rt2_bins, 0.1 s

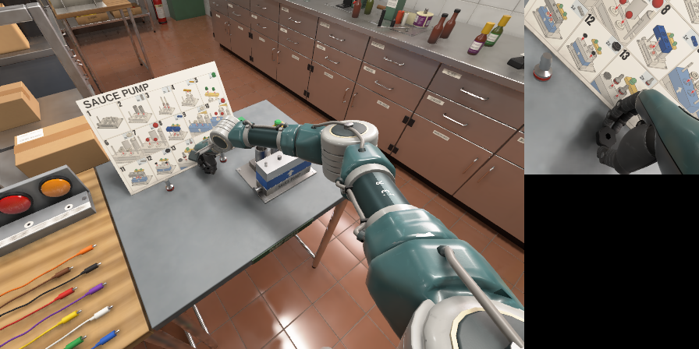R 707 -81 872, -1 2 -100, 91 42 0, 25, tips 15 26 125, 24 67 126, 6 66 126, -10 40 66, -22 39 59. Base. Head -23 49. Camera 127 -34 1471, 61 -26 -75, -39 -92 0

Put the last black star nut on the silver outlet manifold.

0 128 128 128 128 128 128 230 128 128 128 128 127 128 128 127 128 128 128 128 128 128 128 128 128 128 128 128
